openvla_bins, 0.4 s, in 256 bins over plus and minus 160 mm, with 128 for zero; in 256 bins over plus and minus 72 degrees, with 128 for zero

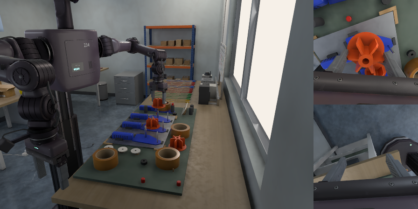R -284 201 568, 1 95 32, -88 -15 46, 84. L 11 -24 1334, 1 95 32, 80 19 -58, 73. Base. Camera 551, -1 -95 -32

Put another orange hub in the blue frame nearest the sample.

128 128 128 128 128 128 196 125 134 129 128 128 128 141 128 128 128
